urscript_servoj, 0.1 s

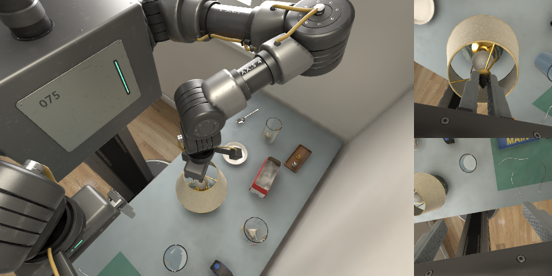R joints 133 29 -95 137 -71 37 -157, 349 -168 439, 0 0 -100, 0 -100 0, 110. L joints 104 9 -106 134 -71 1 -126, 347 90 239, 0 0 -100, 35 -94 0, 13. Torso joints 791. Base. Camera 506 -93 840, -31 40 -86, 78 63 1
servoj([2.3223, 0.5038, -1.6636, 2.3885, -1.2408, 0.6401, -2.7483]) # right
rq_move(0) # right
servoj([1.8196, 0.1625, -1.8438, 2.3472, -1.2339, 0.0130, -2.2057]) # left
rq_move(225) # left
set_torso([0.791])
set_base([0.000, 0.000, 0.0000])

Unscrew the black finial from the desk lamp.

servoj([1.8190, 0.1625, -1.8434, 2.3470, -1.2349, 0.0129, -2.0802]) # left
rq_move(235) # left
set_base([0.000, 0.000, -0.0002])
